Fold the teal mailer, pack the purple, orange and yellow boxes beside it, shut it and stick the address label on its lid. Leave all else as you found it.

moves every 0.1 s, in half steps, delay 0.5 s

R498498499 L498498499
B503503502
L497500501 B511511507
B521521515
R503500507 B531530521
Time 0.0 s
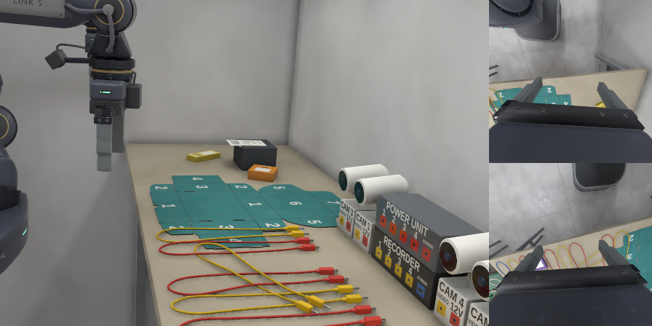C515 R454566476500600500494500600110e377505468 L407558643500600500494500600110e334503615

B537537525
B540541528
B541542529
B539539527
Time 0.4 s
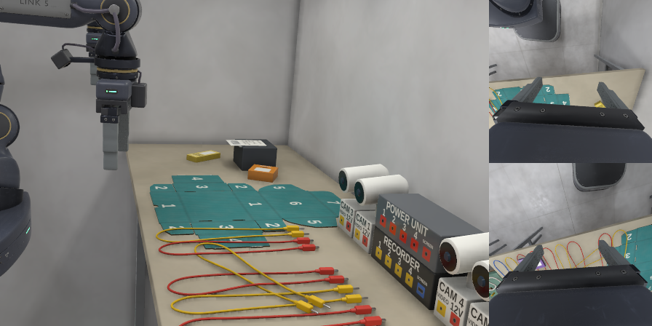C515 R460566482500600500492500600110e383505474 L408557649500600500492500600110e336503619

B533533523
B526527519
B516516512
B507507505
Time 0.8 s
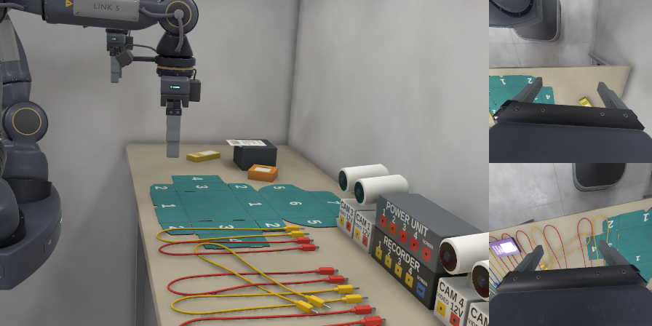C515 R481566512500600500484500599110e404505496 L415558673500600500483500599110e346503637

hold
hold
hold
hold
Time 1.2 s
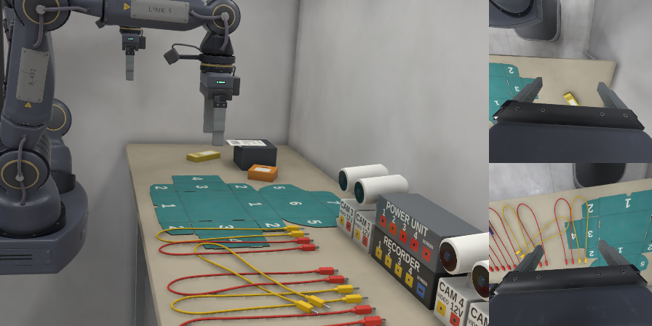C515 R493566533500600500478500598110e417505512 L419558691500600500478500598110e351503650

hold
hold
hold
R498504499 L498504499
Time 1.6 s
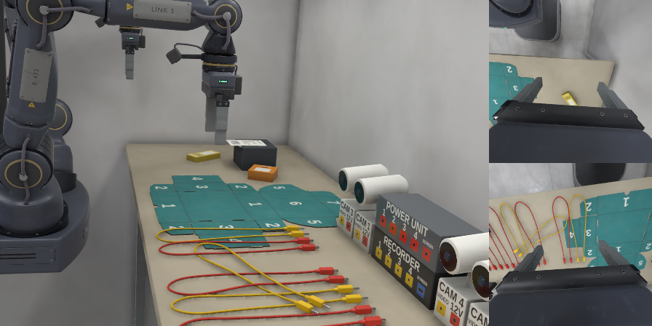C515 R493566532500600500478500598110e418505513 L418558690500600500478500598110e352503650

R498518499e500518500 L498518499e500518500
R498536499e500536500 L497536501e500536500
R497544501e500544500 L497544501e500544500
R497544501e500544500 L498544499e500544500
R498536499e500542500 L498536499e500542500
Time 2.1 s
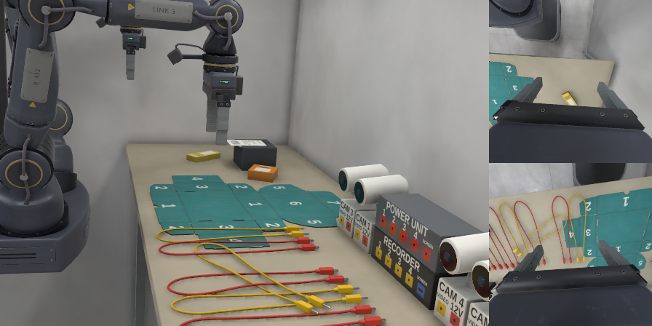C515 R493566533500600500478500598110e418505513 L419558690500600500478500598110e352503650

R498522499e500532500 L498522499e500532500
hold
hold
hold
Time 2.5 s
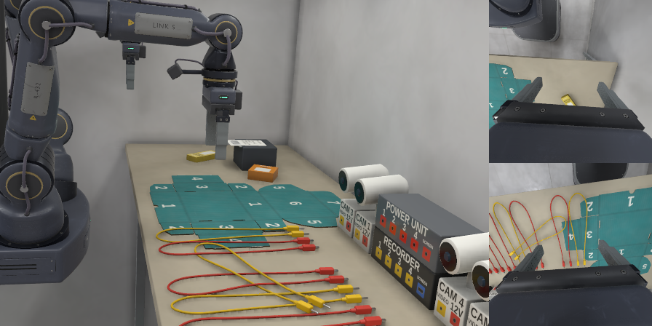C515 R493576533500600500478500598110e418513513 L419567690500600500478500598110e352512650

hold
hold
R541526518502500489490
R585552538505498482479
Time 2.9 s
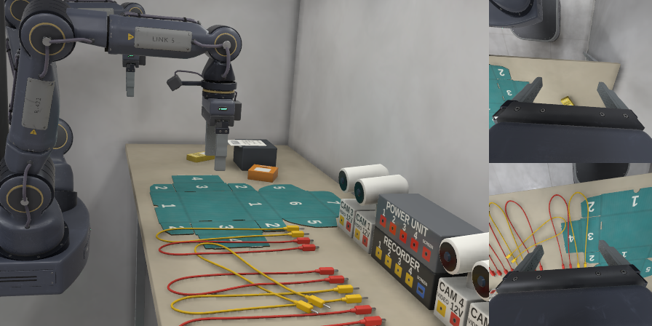C515 R493578533500600500478500598110e418517513 L419570690500600500478500598110e352516650

R604564546505498479500
R601560544506500477474
R602560545507500476500
R604560546507498476489
R601558547507498476500
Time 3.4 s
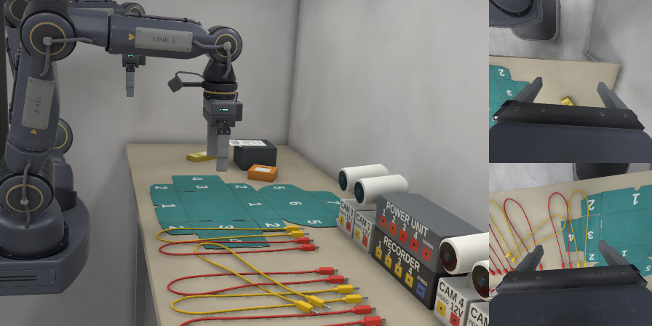C515 R500582536505600501478500597110e424518515 L418570690500600500478500598110e352516650

R592554543506498477500
R558534525504498483500
R519510508
hold
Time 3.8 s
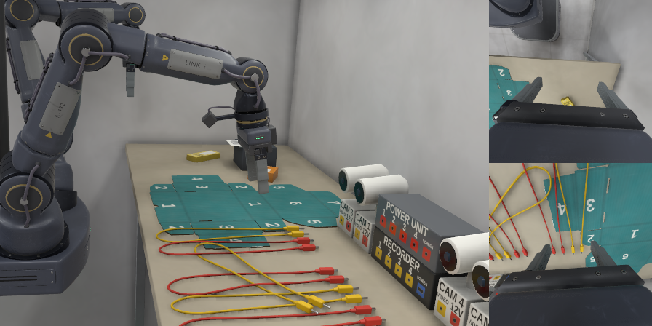C515 R522596545521598505477500597072e439524521 L419570690500600500478500598110e352516650

hold
hold
hold
R498498499
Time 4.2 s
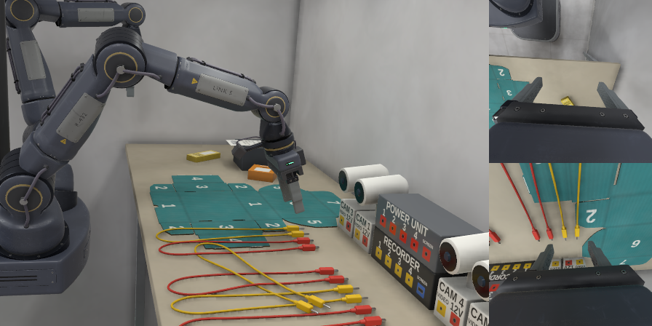C515 R538605552533594508476500597067e447529524 L419570690500600500478500598110e352516650

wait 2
R497534501
R497570501
R497572498
R497550498500502500497
R497526501
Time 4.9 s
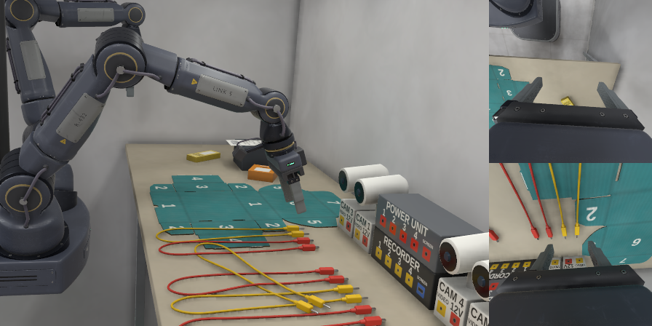C515 R538605552533594509475500597067e447529524 L419570690500600500478500598110e352516650

hold
R498498499
R498498499500500500497
hold
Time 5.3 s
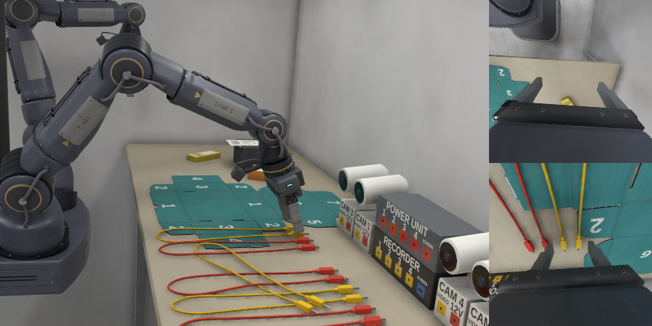C515 R538619552533594508476500597067e451532525 L419570690500600500478500598110e352516650

R498498499500500500497
hold
R498498499500500500497
hold
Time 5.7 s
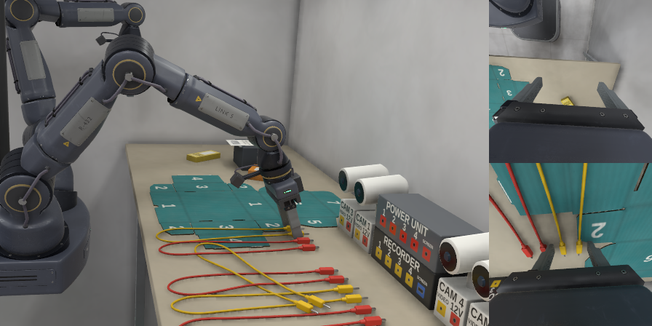C515 R538620552533594508476500597061e451532525 L419570690500600500478500598110e352516650

R498500499500500500497
hold
R498498499500500500497
hold
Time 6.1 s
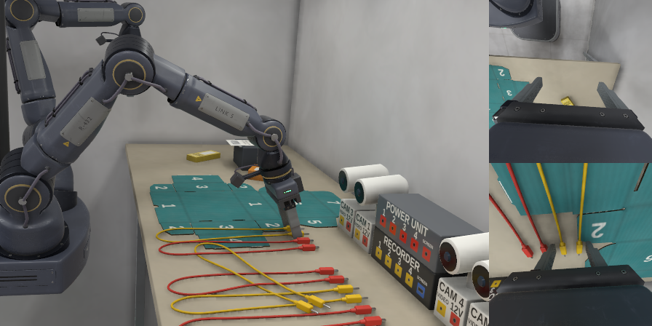C515 R538620552533594508476500597055e451532525 L419570690500600500478500598110e352516650

R498498499500500500497
hold
R500498500501500498497
hold
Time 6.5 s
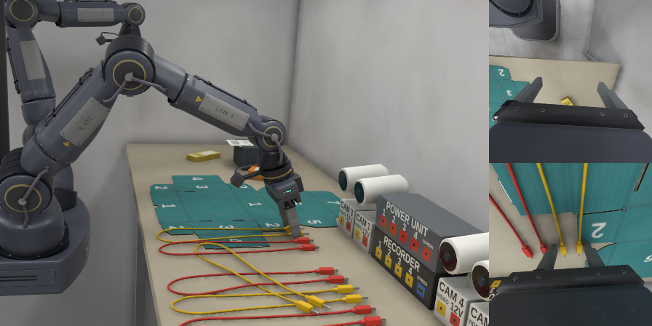C515 R538620552533594508476500597049e451532525 L419570690500600500478500598110e352516650

R498500499500500500497
hold
R498498499500500500497
hold
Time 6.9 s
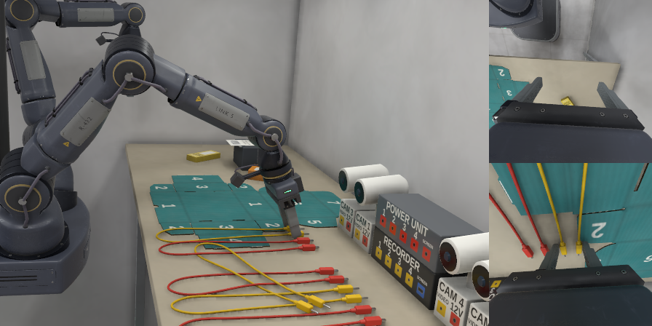C515 R538620552533594508476500597043e451532525 L419570690500600500478500598110e352516650

R498498499500500500497
hold
R497498501500500500497
hold
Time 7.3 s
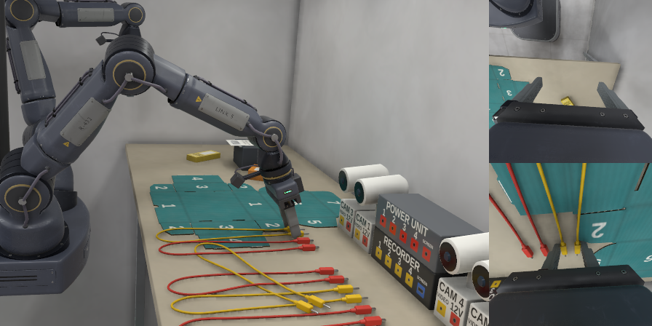C515 R538620552533594508476500597037e451532525 L419570690500600500478500598110e352516650

R498498499500500500497
hold
R498500499500500500497
hold
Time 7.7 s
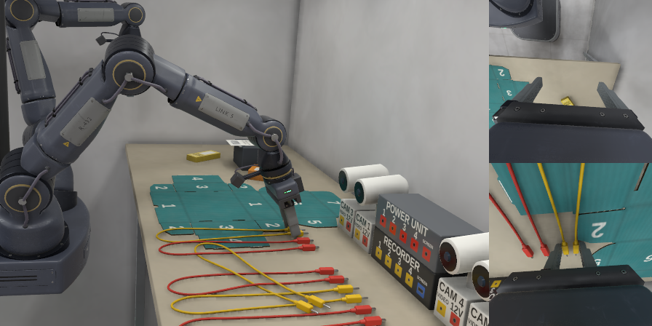C515 R538620552533594508476500597031e451532525 L419570690500600500478500598110e352516650

R498498499500500500497
R500498500
R500498500501500498497
hold
